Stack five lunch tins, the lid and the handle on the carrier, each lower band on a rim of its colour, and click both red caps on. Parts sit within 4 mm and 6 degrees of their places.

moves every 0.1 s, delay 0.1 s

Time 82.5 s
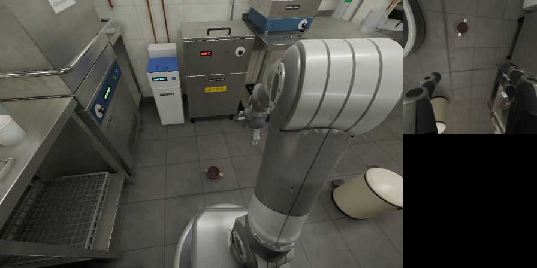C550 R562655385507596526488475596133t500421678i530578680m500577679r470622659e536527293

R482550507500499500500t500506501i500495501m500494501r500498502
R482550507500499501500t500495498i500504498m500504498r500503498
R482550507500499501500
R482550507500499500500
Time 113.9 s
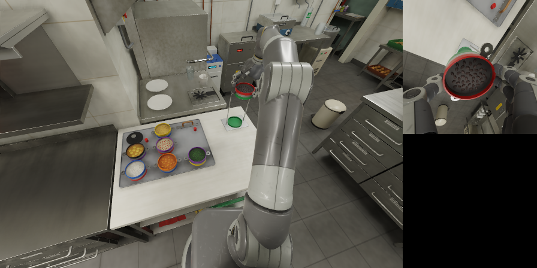C550 R564624445492598520432480571104t500435676i530556678m500562678r470598675e550556335

R500497520
R500497512
R500498506
R500498503
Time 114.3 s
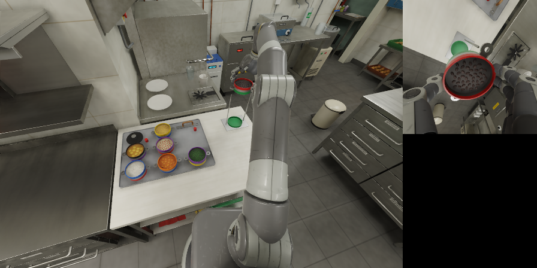C550 R563624453492598521432480570104t500435676i530556678m500562678r470598675e551565342

hold
hold
hold
hold
hold
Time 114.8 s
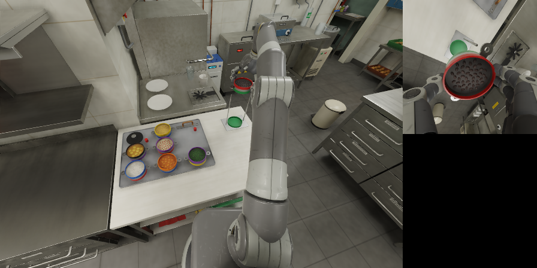C550 R563624453492597521432479570104t500435676i530556678m500562678r470598675e551565342

R501503497
R502509495
R503516495
R502520497
